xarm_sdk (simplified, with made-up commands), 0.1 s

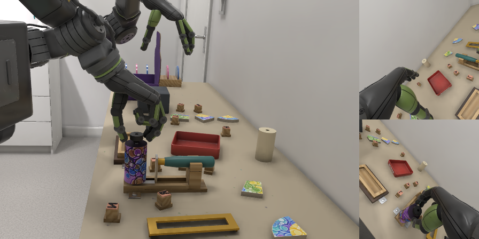R 424 -21 119, 0 0 -100, 82 58 0, 34, tips 15 22 124, 24 71 125, 7 72 125, -10 40 66, -21 39 59. L 414 254 261, 0 0 -100, -100 0 0, 96, tips 15 12 123, 21 -106 124, 4 -106 125, -13 -107 122, -28 -104 102. Base. Camera 615 -640 358, -16 94 -30, 98 19 6
right.set_servo_cartesian([424.4, -21.3, 119.2, 179.9, 0.1, 125.2])
right.set_gripper_position(303)
right.move_thumb(14.9, 22.4, 124.1)
right.move_index(23.8, 71.4, 125.1)
right.move_middle(6.7, 71.8, 125.3)
right.move_ring(-9.6, 40.1, 66.0)
right.move_little(-20.9, 39.2, 59.4)
left.set_servo_cartesian([413.8, 253.5, 261.2, 179.7, -0.1, -89.9])
left.set_gripper_position(850)
left.move_thumb(15.0, 12.0, 123.1)
left.move_index(21.1, -105.7, 124.2)
left.move_middle(4.0, -106.2, 125.3)
left.move_ring(-12.6, -106.9, 121.5)
left.move_little(-28.2, -104.4, 102.2)
base.move(0.0, 0.0, 0.0)

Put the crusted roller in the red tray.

right.set_servo_cartesian([424.6, -20.8, 119.2, 180.1, -0.2, 108.9])
right.move_thumb(15.4, 21.8, 124.1)
right.move_index(23.5, 71.8, 125.1)
right.move_middle(6.6, 72.2, 125.4)
right.move_ring(-9.7, 40.5, 65.2)
right.move_little(-21.4, 39.2, 58.7)
left.set_servo_cartesian([413.7, 253.2, 261.4, 179.8, 0.0, -89.9])
base.move(-0.1, 0.1, 0.0)
